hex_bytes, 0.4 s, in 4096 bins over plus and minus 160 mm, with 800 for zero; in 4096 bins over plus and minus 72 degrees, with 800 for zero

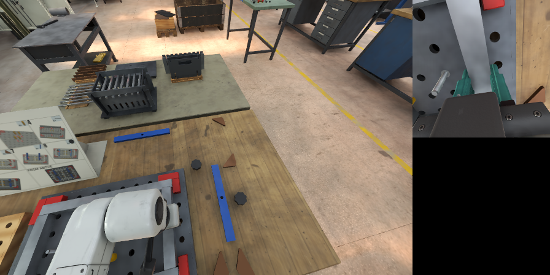R -116 498 29, 0 100 0, 98 0 21, 30. Base. Head -12 55. Camera 542, 0 82 57, 100 0 0

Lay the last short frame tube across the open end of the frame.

7F28208C1800800800CF8800800800800800
